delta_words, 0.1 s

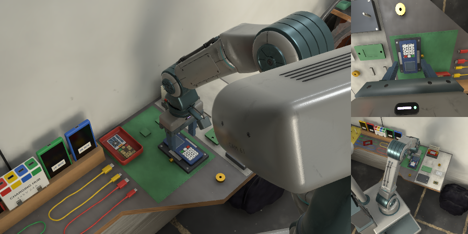R -16 889 698, -1 100 1, -73 0 -68, 62. Base. Camera 952, -3 75 66, 100 4 0

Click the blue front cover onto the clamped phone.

R up 43 B500500500
